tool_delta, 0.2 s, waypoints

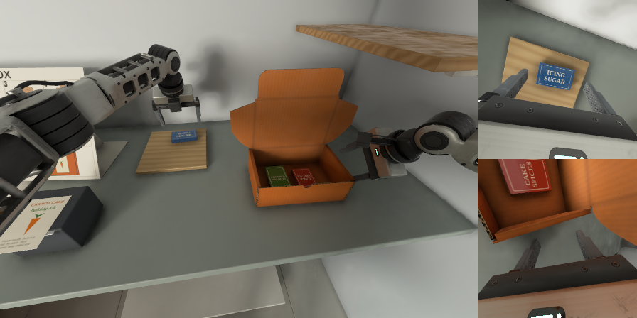R 303 341 383, -23 82 53, -8 -56 82, 70. L -199 306 575, -7 95 30, 98 0 22, 110. Base. Head 6 40. Camera 393, 0 64 77, 100 0 0

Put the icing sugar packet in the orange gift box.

R500500500500501500500 L482500549500500500500 B500500500 E498500
